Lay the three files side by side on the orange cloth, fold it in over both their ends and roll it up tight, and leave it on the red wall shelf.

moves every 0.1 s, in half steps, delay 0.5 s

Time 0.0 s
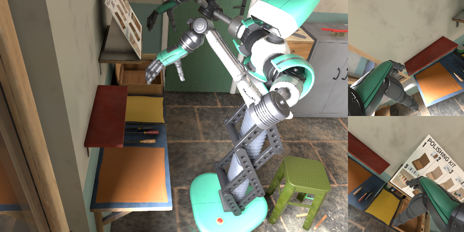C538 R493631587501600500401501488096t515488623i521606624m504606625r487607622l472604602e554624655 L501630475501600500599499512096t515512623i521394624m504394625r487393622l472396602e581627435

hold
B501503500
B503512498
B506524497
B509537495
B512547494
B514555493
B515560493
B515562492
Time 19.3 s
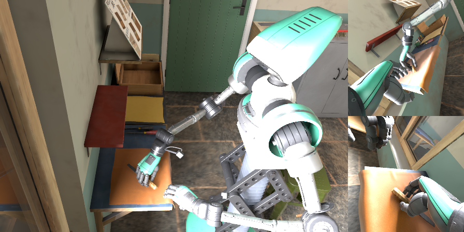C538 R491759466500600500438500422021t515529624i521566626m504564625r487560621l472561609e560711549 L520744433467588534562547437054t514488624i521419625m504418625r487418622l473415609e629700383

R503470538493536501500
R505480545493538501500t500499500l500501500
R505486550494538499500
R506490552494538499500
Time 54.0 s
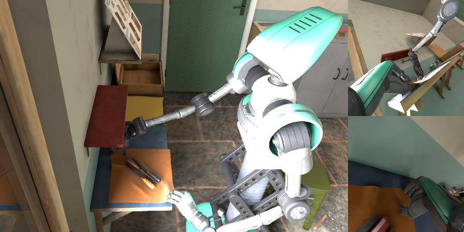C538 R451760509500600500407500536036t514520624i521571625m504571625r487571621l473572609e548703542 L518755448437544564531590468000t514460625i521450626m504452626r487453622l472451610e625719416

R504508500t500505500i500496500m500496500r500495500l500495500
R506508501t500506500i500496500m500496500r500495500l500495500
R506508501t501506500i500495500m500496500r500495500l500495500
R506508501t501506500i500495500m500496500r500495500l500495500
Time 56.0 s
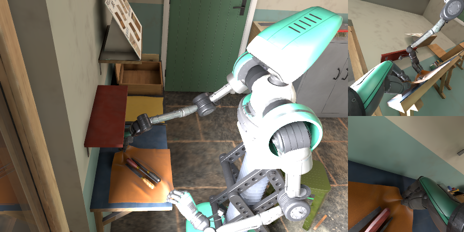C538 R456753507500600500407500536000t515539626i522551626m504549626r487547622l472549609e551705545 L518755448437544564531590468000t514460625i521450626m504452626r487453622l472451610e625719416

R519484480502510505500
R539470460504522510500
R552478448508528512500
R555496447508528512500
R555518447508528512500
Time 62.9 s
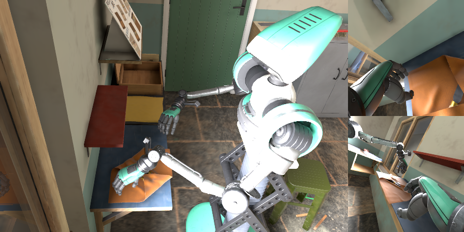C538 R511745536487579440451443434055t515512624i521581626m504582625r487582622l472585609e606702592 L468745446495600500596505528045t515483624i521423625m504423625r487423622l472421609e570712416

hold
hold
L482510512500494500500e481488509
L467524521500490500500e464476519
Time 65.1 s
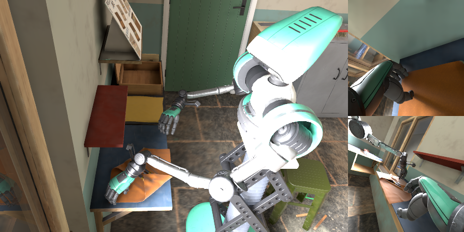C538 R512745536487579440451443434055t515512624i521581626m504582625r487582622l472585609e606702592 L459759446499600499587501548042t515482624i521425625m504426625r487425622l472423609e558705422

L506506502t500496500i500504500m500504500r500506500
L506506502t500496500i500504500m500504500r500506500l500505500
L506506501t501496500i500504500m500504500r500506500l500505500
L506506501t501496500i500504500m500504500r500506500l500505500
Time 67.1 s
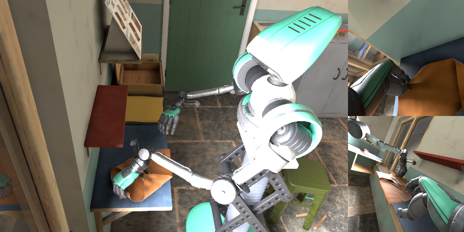C538 R511745535488579440451443434055t515512624i521581626m504582625r487582622l472585609e606702592 L463754449499600499587501548000t515463625i521449626m504449625r487453621l472451610e561707421

L500498500
Lt505467484
hold
hold
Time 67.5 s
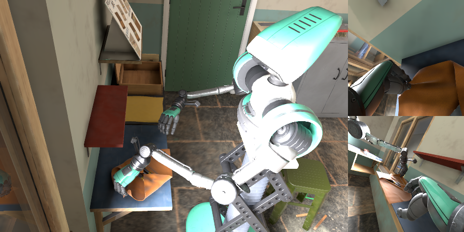C538 R511745536488579440451443434055t515512624i521581626m504582625r487582622l472585609e606702592 L464752450500600499587501549000t514461625i522450626m504450626r487453621l472451610e561707421

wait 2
L503498503
L514492528
L528488557499504502500
L537488572
L544492571499504502500
L547496568499506502500
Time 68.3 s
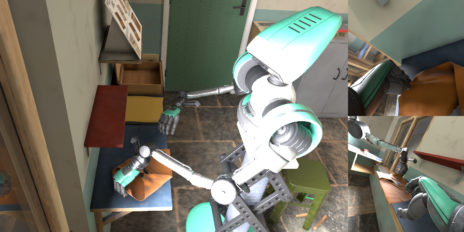C538 R511745536488579440451443434055t515512624i521581626m504582625r487582622l472585609e606702592 L464752450500600500587501548000t514461625i521450626m504451626r487453621l472451610e561707421

L551500565e517512516
L551500563500504500500
L552502561500506500500
L554502562500506500500
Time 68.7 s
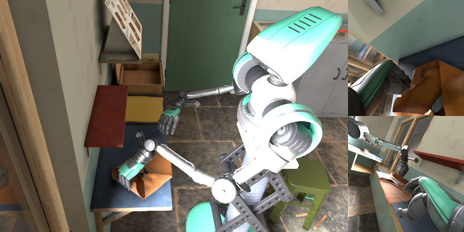C538 R511745535488579440451443434055t515512624i521581626m504582625r487582622l472585609e606702592 L468750459499600499588502547000t514461625i521450626m504451626r487453621l472451610e563709424

L553504559497504501500
L541508546499506502500
L530514532500506500500
L522516525500506500500
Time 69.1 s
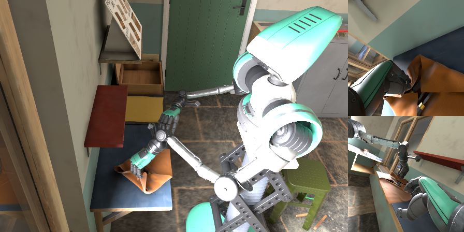C538 R511745535488579440451443434055t515512624i521581626m504582625r487582622l472585609e606702592 L479749473497600499590503544000t514461625i521450626m504451626r487453621l472451610e567711428

L523516523500506500500
L523516523499506502500
L521514522499506502500m501509495
L513510514t504477490i499511495m500503497r500495501l499496500
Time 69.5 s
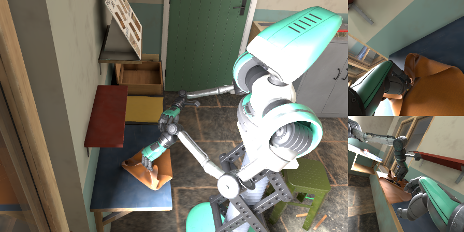C538 R511745536488579440451443434055t515512624i521581626m504582625r487582622l472585609e606702592 L489750485496600498591504540000t514461625i521450626m504451626r487453621l472451610e571714432

Lt502497497i500494501m500491500r500491500l499490501
Lt501511499i500486500m500489499r500483500l499483501
Lt501514500i499485500m500485500r500487500l501484499
Lt501515501i499484500m500489500r501492500l501489499
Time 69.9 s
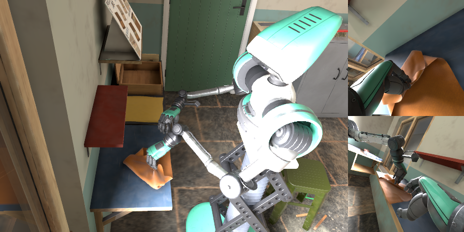C538 R511745535488579440451443434055t515512624i521581626m504582625r487582622l472585609e606702592 L494754490496600498593505536000t514461625i521450626m504451626r487453621l472451610e574715434

Lt500506500i500494499r500495500l501495499
Lt500501500m500498500
L500494500t500501500i500501500m500499500r500496500l500499500
L500466500t500503500i500498500m500498500r500496500l500497500
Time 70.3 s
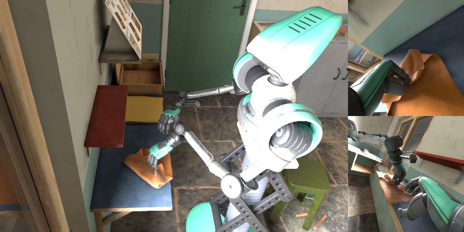C538 R511745536487579440451443434055t515512624i521581626m504582625r487582622l472585609e606702592 L496755492495600498594505535001t514460623i522445626m504444625r487444622l471441610e575716434

L502436494499502502500m500497500r500496500e487494490
L512426466498508506500t500505500i500496500m500495500r500495500l500495500
L521436435493512510500t500502500m500497500r500497500l500497500
L525450411492514514500t500505500i500494500m500495500r500495500l500495500
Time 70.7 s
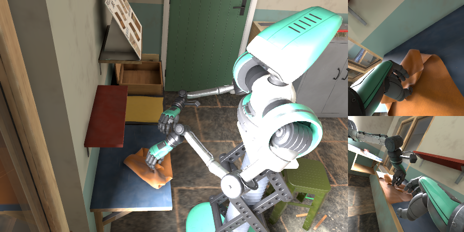C538 R511745536487579440451443434055t515512624i521581626m504582625r487582622l472585609e606702592 L496755492495600498594505535025t515473624i521433625m504433625r487434622l472431609e575716434

L526462402491516516500t500502500i500497500m500498500r500498500l500498500
L525476400491516516500t500507500i500494500m500494500r500494500l500494500e543490388
L523486399490516513500t500503500i500498500m500498500r500498500l500498500e547478385
L520496396490516513500t500507500i500493500m500493500r500493500l501494500e555466384
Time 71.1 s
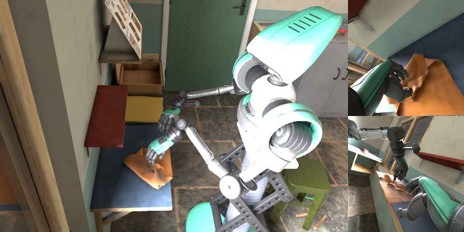C538 R511745536488579440451443434055t515512624i521581626m504582625r487582622l472585609e606702592 L497744489493600498594507532031t515476624i521430625m504430625r487430622l472428609e573715431

L520502396492516514500t500502500i500498500m500498500r500498500l501498500e564454386
L521508398492514514500t500507500i500493500m500493500r500493500l501495500e566442391
L517510407492514514500l500496500e558436405
L511506439l500496500
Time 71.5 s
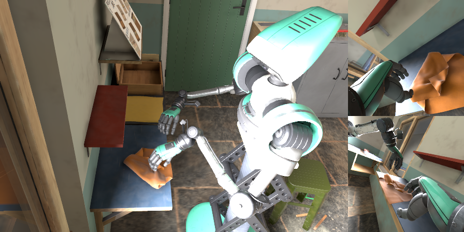C538 R511745535487579440451443434055t515512624i521581626m504582625r487582622l472585609e606702592 L501736470482598493596519521040t515480624i521425625m504426625r487425622l472423609e581715410

L505504474498504504500l500497500
L500500496
hold
hold
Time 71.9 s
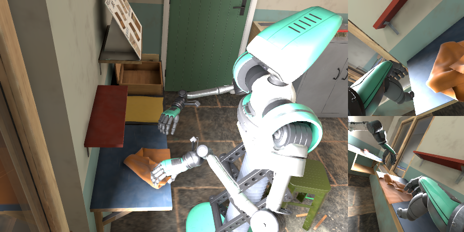C538 R511745535488579440451443434055t515512624i521581626m504582625r487582622l472585609e606702592 L505736448471595490595530509051t515486624i521420625m504420625r487420622l473418610e593706386

hold
hold
hold
R498508475512500503500t500497500i500503500m500503500r500503500l500503500
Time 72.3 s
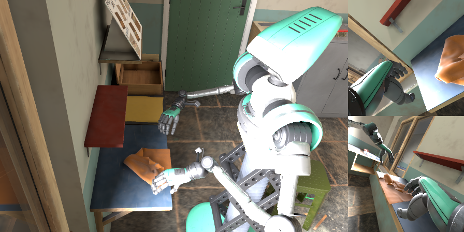C538 R511745535487579440451443434055t515512624i521581626m504582625r487582622l472585609e606702592 L506737440466594490594534504059t515490624i521416625m504416625r487416622l473413609e598700378

R496520453524500504500t500498500m500502500l500502500
R494532448531502504500t500495500i500505500m500505500r500506500l500504500
R490542457533502505500t500498500i500502500m500502500r500502500l500501500
R490550467530502506500t500494500i500506500m500506500r500506500l501503499
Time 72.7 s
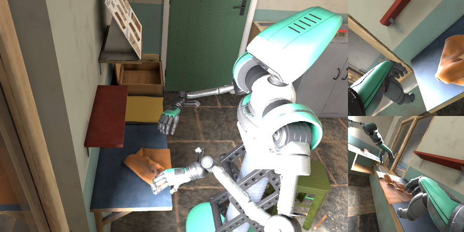C538 R511745535487579440451443434055t515512624i521581626m504582625r487582622l472585609e606702592 L506737440466594490594534504059t515490624i521416625m504416625r487416622l473413610e598700378

R490550476528500505500l500503499
R495542487518500503500l500503499
R496530494
R499526497l500501500
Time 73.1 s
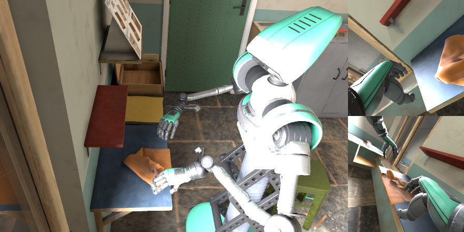C538 R510750529486587452452452426060t515509624i521585626m504584625r487585622l472588609e603701593 L506737440466594490594534504059t515490624i521416625m504416625r487416622l473413610e598700378

R500524500
R506516502
R510508507
R516506509
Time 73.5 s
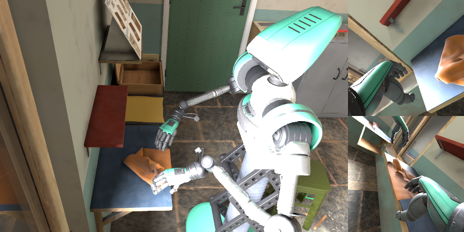C538 R509760524483594470453466419071t515504624i521590626m504590625r487591622l472592608e598702593 L506737440467594490594534504059t515490624i521416625m504416625r487416622l473413610e598700378

R518506510i500497500m500497500
R518506508m501496500
R518502508i500496500
R513490505i500496500m501495500
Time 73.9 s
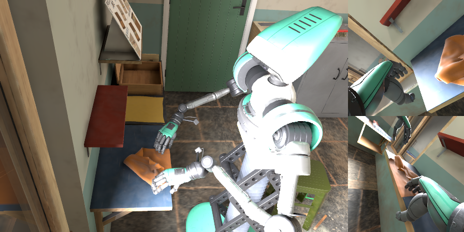C538 R508764524482594470453465419073t515503624i521592626m504592625r487591622l472593608e599704591 L506737440466594490594534504059t515490624i521416625m504416625r487416622l473413610e598700378

R507476505501500498500t500501500i500496500r501499500l500499500
R505472509488500502500i500499500m500498500
R510478513476502505500t500502500i500499500r500498500l500499500
R515486517469504506500r500498500l500499501
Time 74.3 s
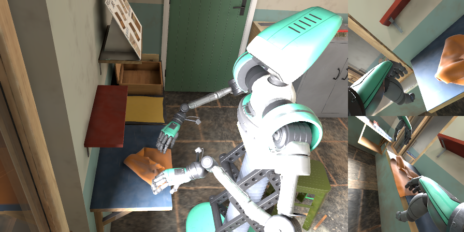C538 R511764525482594469453465419074t515503624i521593625m504593625r487591622l472592608e601703592 L506737440467594490594534504059t515490624i521416625m504416625r487416622l473413610e598700378

R514488519469504506500t500503500i500498500m500498500r500498500l500498501e540518473
R513490521468502508500t500506500i500497500r500498500
R513490521468502508500t500503500l500497501
R515492521469504506500t500504500i500498500r500498500l500498500
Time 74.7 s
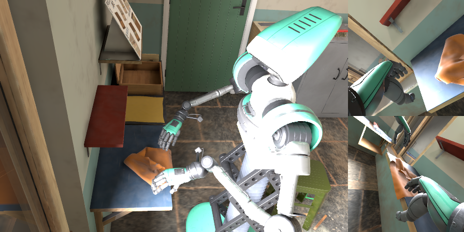C538 R513761526482593467453463420070t515504624i521589625m505589625r488590622l472591608e604700594 L506737440467594490594534504059t515490624i521416625m504416625r487416622l473413610e598700378

R514492519472502505500t500499500m500499500l500499500
R509496510481502503500
R503498503493500501500t500499500
hold
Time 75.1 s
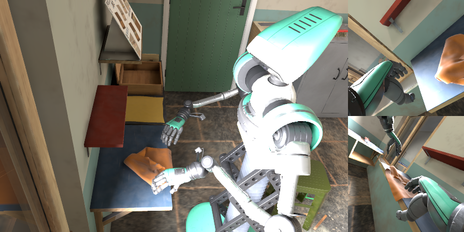C538 R516757529476582448454443432065t515507624i521587625m504587625r488588622l472590609e612704588 L506737440466594490594534504059t515490624i521416625m504416625r487416622l473413610e598700378

R500500500500500500500
hold
R500500500
R498504499499500502500
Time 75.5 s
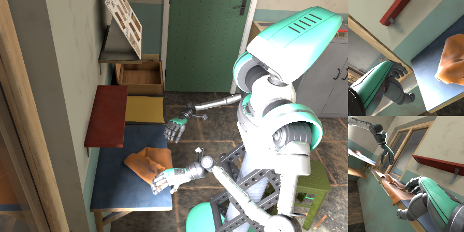C538 R518755532471569434456429445062t515509624i521585625m504586625r488586622l472588609e616708581 L506737440467594490594534504059t515490624i521416625m504416625r487416622l473413610e598700378

R499520491493504510500
R500538478487508521500
R495548470483510525500
R488544467482510527500
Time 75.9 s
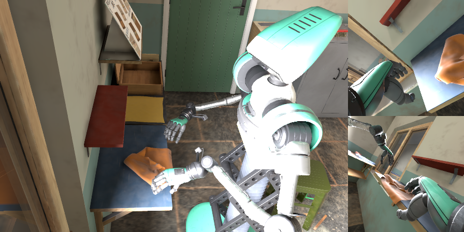C538 R519755532471569433456429446062t515508624i521585625m504586625r488586622l472588609e616709581 L506737440467594490594534504059t515490624i521416625m504416625r487416622l473413610e598700378

R484542467483510525500
R480538465485508524500m500499500r500499500l500499500
R476522464491506516500
R474506463t500501500i500499500m499498500r500499500e474508480
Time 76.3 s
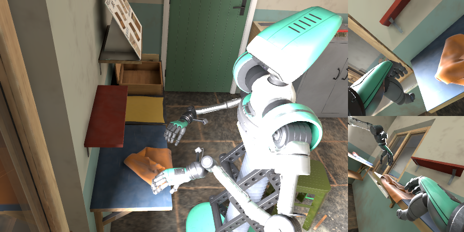C538 R518759530465563431460423450062t515508624i521585625m504586625r488586622l472588609e616712575 L506737440467594490594534504059t515490624i521416625m504416625r487416622l473413610e598700378

R474498463e481504490
R478494465t500504500i500497500m500498500r500497500l500497500e485504489
R492482479t500505500i500495500m500495500r500495500l500495500e506500496
R509470495t500507500i500496500m500498500r500493500l500494500e527496507
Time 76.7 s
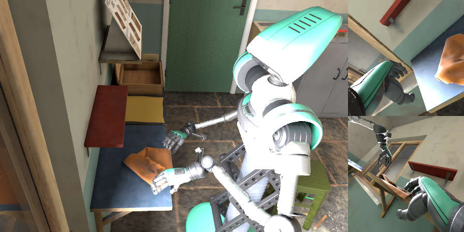C538 R515767523449546427473411463062t515508624i521585625m505586625r488586622l472588609e609720561 L506737440466594490594534504059t515490624i521416625m504416625r487416622l473413610e598700378

R519468506t500502500m500498500r500498500l500499500
R521474507t500506500i500494500m500495500r500495500l500495500
R515484506t499499500i500490500m500489500r500495500
R507496505t500506500i500497500m500499500
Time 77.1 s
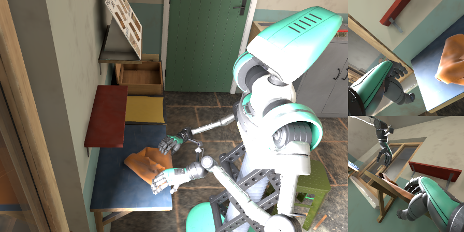C538 R509768515447544427474410465059t515510624i521584625m504584625r488585622l472586609e604721557 L506737440466594490594534504059t515490624i521416625m504416625r487416622l473413610e598700378

R503500508t501516497i500493499m500497499r500495500l500496500
R503502508t500504500i500497500m500497500r500496500l500496500
Rt499505500i500496500m500491500r500495500l500495500
Ri500497501m500494501r500495500l500495500
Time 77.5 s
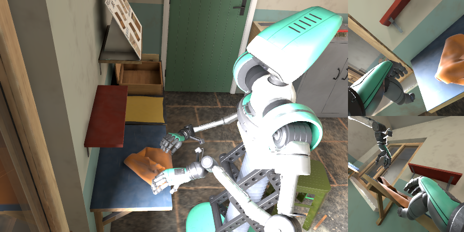C538 R512762515447544428474410464050t516515624i521579625m504580625r488579622l472581609e610720558 L506737440467594490594534504059t515490624i521416625m504416625r487416622l473413610e598700378

Ri500496500m500495500r500495500l500495500
Rt500502500i500496500m500495500r500495500l500495500
Rt500503501i500495500m500495500r500494500l500495500
Ri500495500m500495500r500494500l500495500
